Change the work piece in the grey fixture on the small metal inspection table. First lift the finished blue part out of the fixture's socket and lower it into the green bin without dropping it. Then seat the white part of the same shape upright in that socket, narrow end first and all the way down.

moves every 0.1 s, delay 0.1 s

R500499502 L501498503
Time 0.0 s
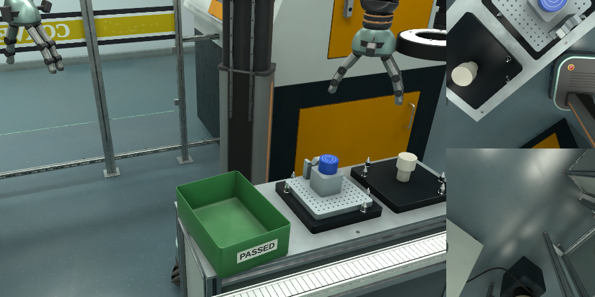C528 R381571489500600500591500458126t500425646i512574647m488574647e414530560 L576584474500600500410500543126t500575645i512426647m488426647e621492532

Le499496498
Le498490495
Le497488495
L498498504500498500500t500494500i500506500m500506500
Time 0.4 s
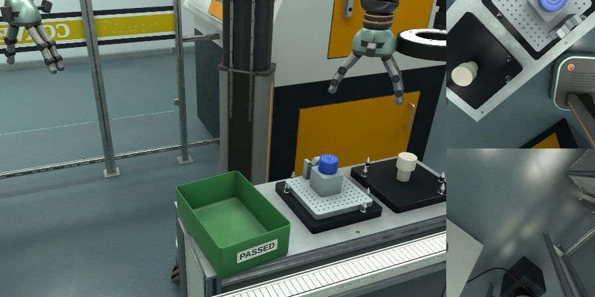C528 R382571489500600500591500458126t500425646i512574647m488574647e414530560 L577584474500600500410500543126t500575645i512426647m488426647e620489530

L493498505499494502500t500488500i500512500m500512500e502509504
L486499507499489505500t500488500i500512500m500512500e500502499
L481501509500484507500t500490500i500511500m500511500e494481490
L479502510502481508500t500493500i500511500m500511500e488470483
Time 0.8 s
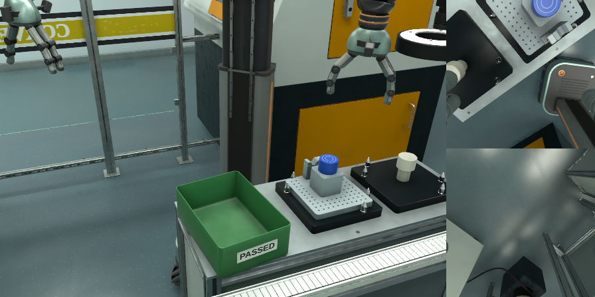C528 R382571489500600500591500458126t500425646i512574647m488574647e414529560 L571585476495600499404495529105t500562646i512439647m488439647e619486529

L477502508502479509500t500495500i500511500m500511500e487476483
L478503505503479509500t500495500i500511500m500511500e487479484
L479503505503479510500t500494500i500510500m500510500e486483484
L480504504503479510500t500492500i500504500m500504500e486486485
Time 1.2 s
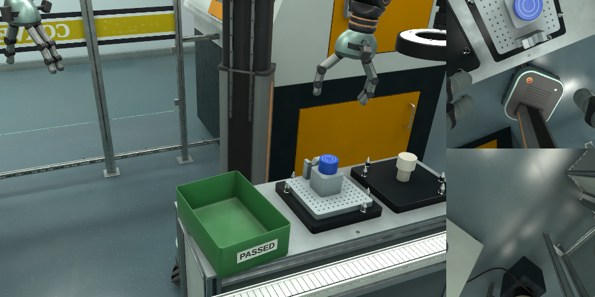C528 R381571489500600500591500458126t500425646i512574647m488574647e414530560 L562587478482598500402482499085t500555646i512453647m488453647e614478523

L481503503503480510500t500492500i500503500m500503500e486488486
L482504502504480509500t500502500e486490486
L482503501504479509500t500495500i500508500m500508500e486493487
L482504501504479509500t500497500i500501500m500501500
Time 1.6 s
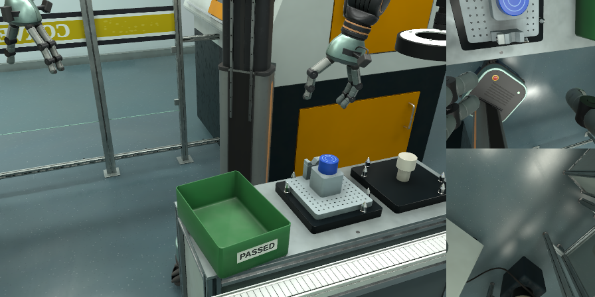C528 R382571489500600500591500458126t500425646i512574647m488574647e414530560 L555589478471596499408471473079t500551646i512455647m488455647e610475519

L483504501503479509500t500494500
L485504501503480509500
L487504502503479509500
L489503502503479508500
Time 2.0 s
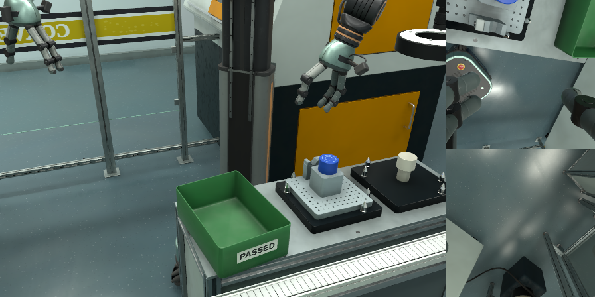C528 R381571489500600500591500458126t500425646i512574647m488574647e414530560 L547592477459591492427462443072t500545646i512456647m488456647e605474514

L491503503504479508500
L493503502503479508500
L495503502503478508500
L497501502503480507500
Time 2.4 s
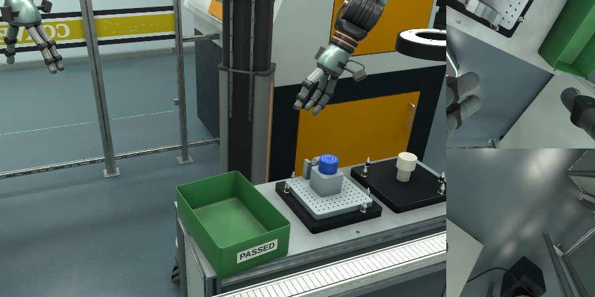C528 R382571489500600500591500458126t500425646i512574647m488574647e414530560 L544594477453587484449459424072t500545646i512456647m488456647e605475513

L499500502502485505500
L500499502501490503500
R499499502 L501499503500492502500
L501498503500492502500e505503504
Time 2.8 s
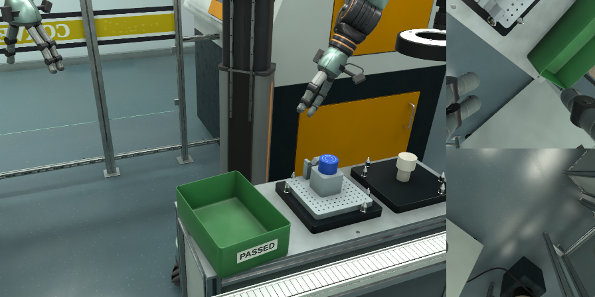C528 R382571489500600500591500458126t500425646i512574647m488574647e414529560 L543595476451584476470458414072t500545646i512456647m488456647e606477513

L501498503501491503500
L503499502502487504500
L505499502502482506500
L506499503502479507500
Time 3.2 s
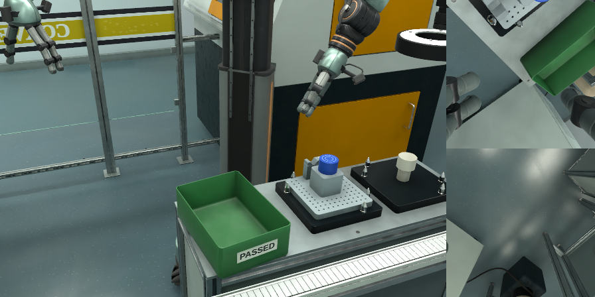C528 R381571489500600500591500458126t500425646i512574647m488574647e414530560 L544595476452583471484459410072t500545646i512456647m488456647e608479516

L507499503502478507500
L509499502502479506500
L509498503502479507500e519520525
L509498502502478507500e522527533
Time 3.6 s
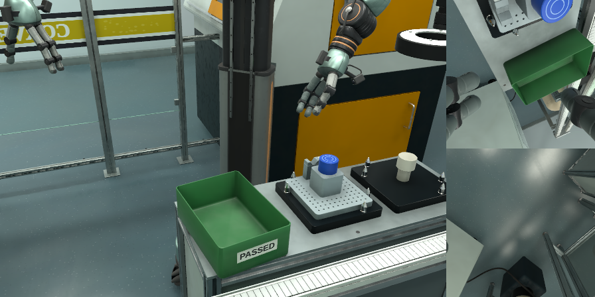C528 R381571489500600500591500458126t500425646i512574647m488574647e414529560 L548595476455579457521463410072t500545646i512456647m488456647e617487525

L508499502503478507500
L508499503503479507500e508514515
L509499502503479507500e502504505
L509499501503479507500
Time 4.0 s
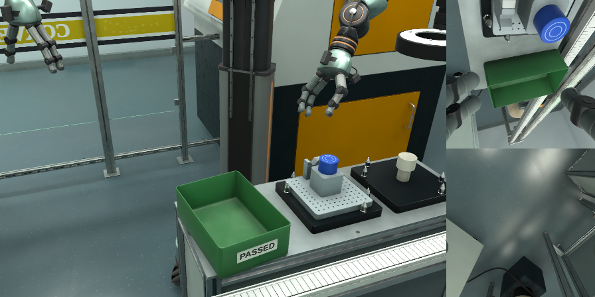C528 R382571489500600500591500458126t500425646i512574647m488574647e414529560 L551596476462576448551470419072t500545646i512456647m488456647e622494533

L509499500503478506500
L509500500503478506500e509530531
L509501500504479507500e508538537
L508501500504479507500e504538534
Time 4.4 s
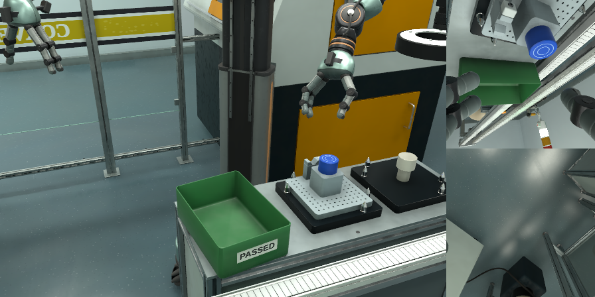C528 R381571489500600500591500458126t500425646i512574647m488574647e414530560 L555597475472576442576481438072t500545646i512456647m488456647e625504544

L508502499504479506500
L507504498504479506500
L506505497505479506500
L506507496505478506500
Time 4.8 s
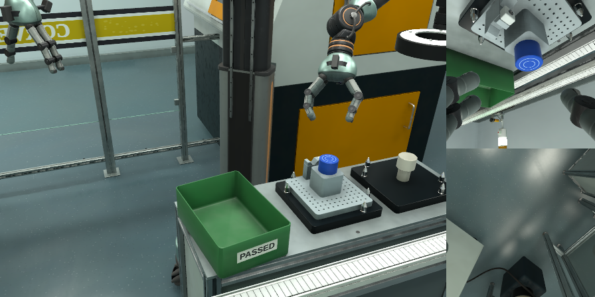C528 R381571489500600500591500458126t500425646i512574647m488574647e414529560 L559599474484578440593492464072t500545646i512456647m488456647e623518554

L506507496505479505500
L505507498505482504500
L503505499504487503500
L501502500502492502500
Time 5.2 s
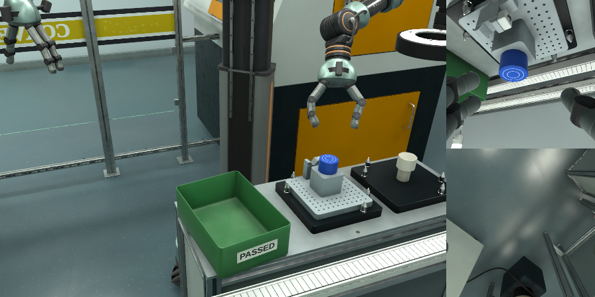C528 R381571489500600500591500458126t500425646i512574647m488574647e414529560 L561602472493582443599499486072t500545646i512456647m488456647e619529559

hold
hold
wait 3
L500498502
L501497503
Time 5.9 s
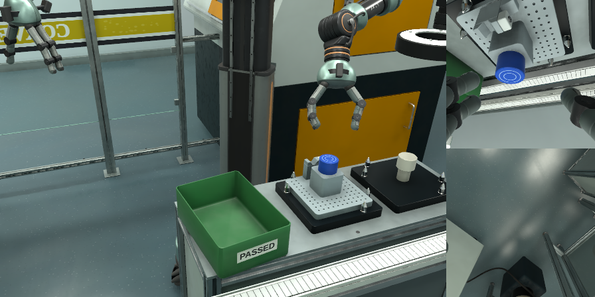C528 R381571489500600500591500458126t500425646i512574647m488574647e414529560 L561602472495582443600500491072t500545646i512456647m488456647e617532560

hold
hold
L497505496t500501500i500501500m500501500
L494512490t500497500i500505500m500505500
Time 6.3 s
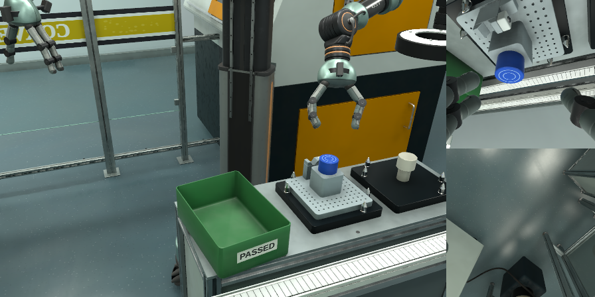C528 R381571489500600500591500458126t500425646i512574647m488574647e414529560 L561602472495582443600500491072t500545646i512456647m488456647e618531560

L491519484
L490524480t500496500i500505500m500505500
L490525480t500496500i500504500m500504500
L492523482t500496500
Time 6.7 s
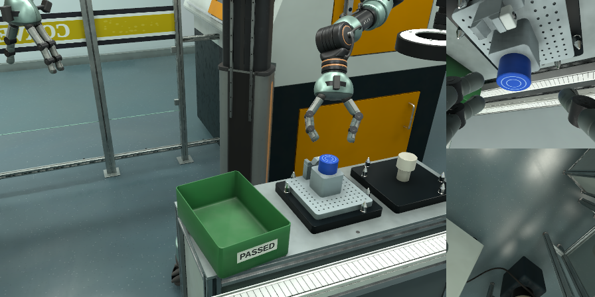C528 R381571489500600500591500458126t500425646i512574647m488574647e414529560 L558611464495582443600500491064t500542646i512461647m488461647e602549563

L495518487t500497499i500503499m500503499
L498512491t500491498i500508499m500508499
L500508495t500499500i500499500m500499500
L500505497t500501500i500498500m500498500
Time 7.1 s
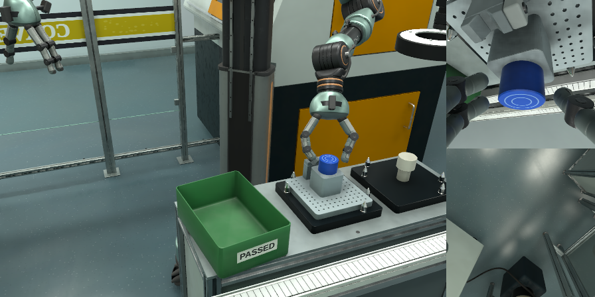C528 R381571489500600500591500458126t500425646i512574647m488574647e414530560 L556619459495582443600500491052t500535645i512466646m488466646e594555561

hold
L500500501
hold
hold
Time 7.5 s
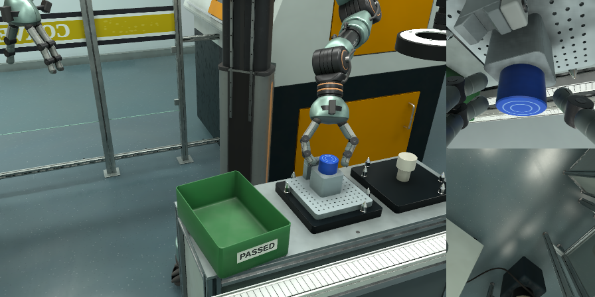C528 R381571489500600500591500458126t500425646i512574647m488574647e414530560 L556620458495582443600500491058t500538645i512463646m488463646e593555561

Lt500492500i500508500m500508500
Lt500488500i500512500m500512500
Lt500488500i500512500m500512500
Lt500498500i500502500m500502500
Lt500491497i500505498m500506498
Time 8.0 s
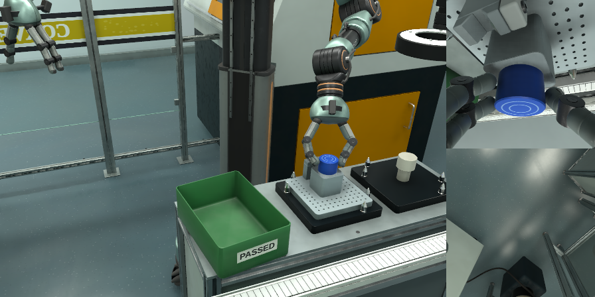C528 R381571489500600500591500458126t500425646i512574647m488574647e414530560 L556620458495582443600500491039t500529646i512473647m488472647e594555561

Lt500481493i500512496m500513496
Lt500475490i500518494m500518494
Lt500477491i500517495
L499495501t500476491i500518495m500520494
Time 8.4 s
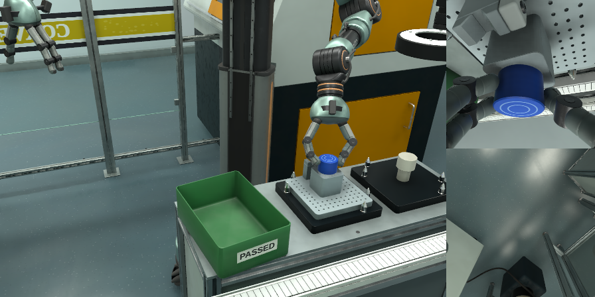C528 R381571489500600500591500458126t500425646i512574647m488574647e414530560 L556620458495582443600500491036t500527644i512474645m488473646e594555561

L499490501
L499483501
L500478502
L496472500
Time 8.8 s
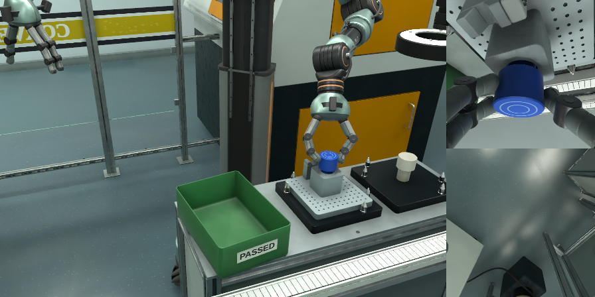C528 R381571489500600500591500458126t500425646i512574647m488574647e414530560 L556616458495582443600500491036t500526644i512474646m488473646e597553560

L490467496
L477470489499500500500
L463482482
L452495477
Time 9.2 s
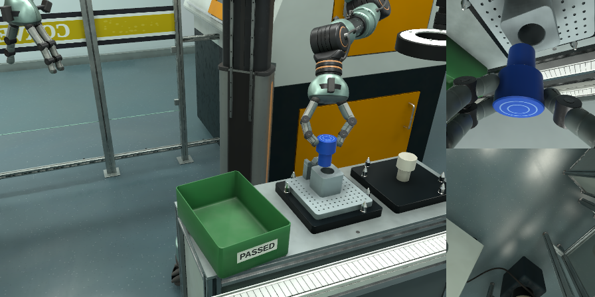C528 R382571489500600500591500458126t500425646i512574647m488574647e414529560 L550604455495582443600500491036t500526644i512474646m488473646e590556556

L448501475
L448504476
L451505477
L451505477
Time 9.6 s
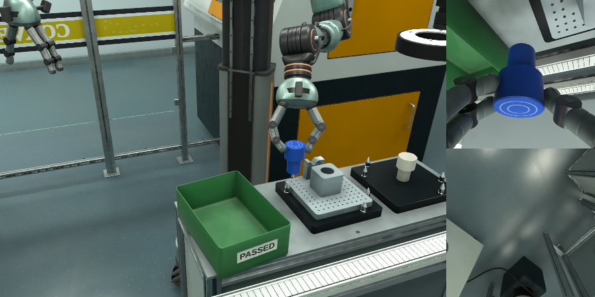C528 R381571489500600500591500458126t500425646i512574647m488574647e414530560 L528606444495582443600500491036t500526644i512474646m488473646e562564549

L450504477
L452504478
L456504480
L464503483
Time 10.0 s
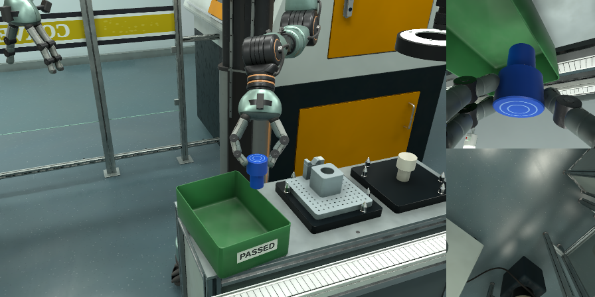C528 R381571489500600500591500458126t500425646i512574647m488574647e414530560 L508608434495582443600500491036t500526644i512474646m488473646e541561539

L474501488
L485500493
L494499498
hold
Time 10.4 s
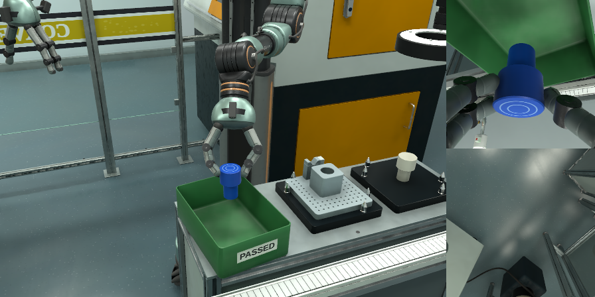C528 R381571489500600500591500458126t500425646i512574647m488574647e414530560 L498609429495582443600499491036t500526644i512474646m488473646e535558535

hold
hold
hold
L501499501
L501500501
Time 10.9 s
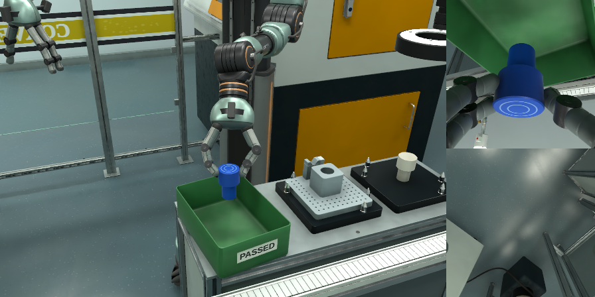C528 R381571489500600500591500458126t500425646i512574647m488574647e414530560 L498609429495582443600500491036t500526644i512474646m488473646e535558535

hold
L501499501
L501498501
hold
L500499501
L501506501
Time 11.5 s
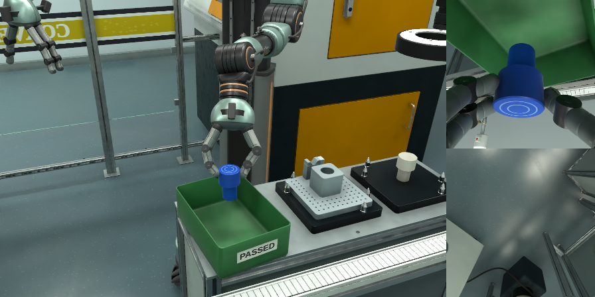C528 R381571489500600500591500458126t500425646i512574647m488574647e414530560 L498610429495582443600500491036t500526644i512474646m488473646e535558535

L501515501501500501500
L501524501502500501500
L501530500502500501500
L501532500502500501500
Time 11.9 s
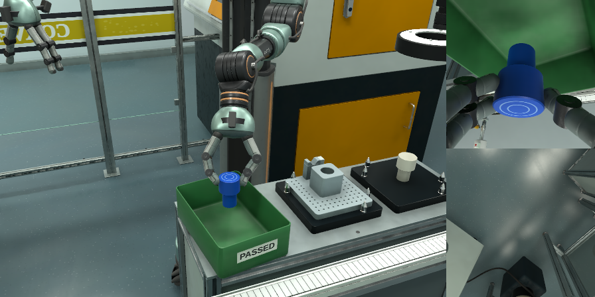C528 R381571489500600500591500458126t500425646i512574647m488574647e414530560 L498616429494583444600501491036t500526644i512474646m488473646e535557534

L501531501502500501500
L501524501
L501517502
L500510501
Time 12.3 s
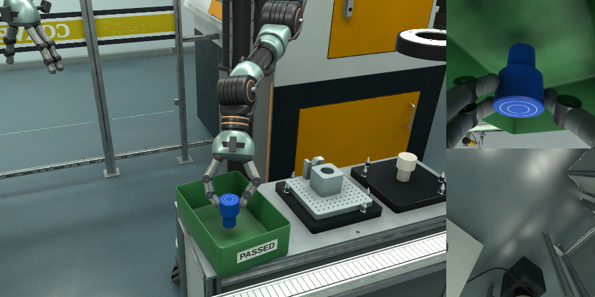C528 R381571489500600500591500458126t500425646i512574647m488574647e414530560 L498629428494584446600502491036t500526644i512474646m488473646e533554529

L500507502
L500503502
L501502502
hold
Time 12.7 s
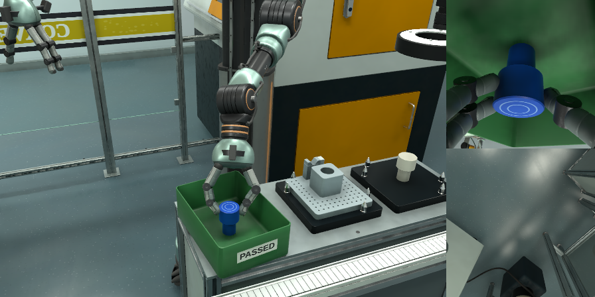C528 R381571489500600500591500458126t500425646i512574647m488574647e414530560 L498633428494584446600502491036t500526644i512474646m488473646e532552527

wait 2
Lt500488497i500509498m500511498
L501499501t500501500i500501500m500501500
Lt500501500i500499500m500499500
L501499502t500502500i500497500m500497500
Lt500503500i500496500m500496500
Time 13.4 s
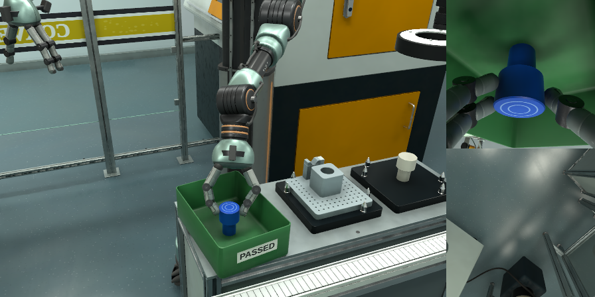C528 R381571489500600500591500458126t500425646i512574647m488574647e414530560 L498633428494584446600502491040t500529645i512472646m488471646e532552527

L501497501t500508500i500491500m500492500
L500489502t500512500i500488500m500489500
L501481504t500510500
L501472506t500506501i500494501
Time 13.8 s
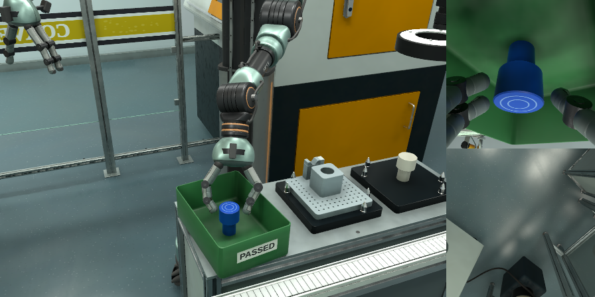C528 R381571489500600500591500458126t500425646i512574647m488574647e414530560 L498629429494584446600502491061t500539645i512462646m488461646e533554530

L504466508500499500500
L515463514500496500500
L528466521500492500500
L540476526500490500500
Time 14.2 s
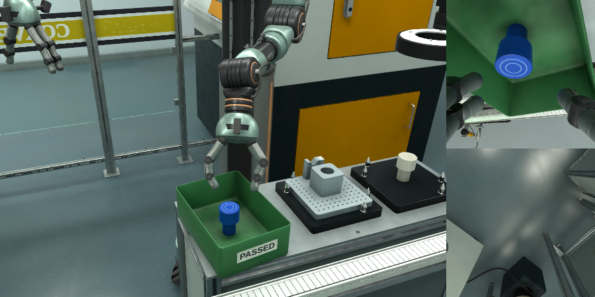C528 R381571489500600500591500458126t500425646i512574647m488574647e414530560 L504615434497584446600502497065t500542646i512459647m488459646e539560539

L545488528499489500500
L549496528499488499500
L550499528500487499500
L549500527500487499500
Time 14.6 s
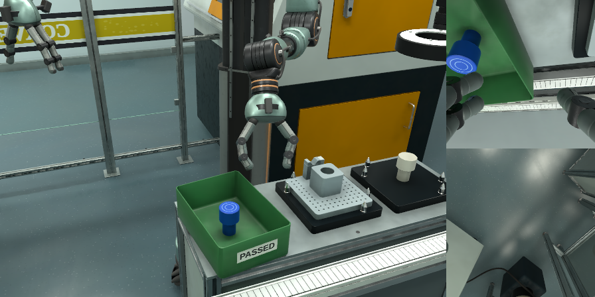C528 R381571489500600500591500458126t500425646i512574647m488574647e414530560 L524612445506584445599502513065t500542646i512459647m488459646e553565550

L549500527500487499500
L548500527499487499500
L548500528499486499500
L549501529500486499500
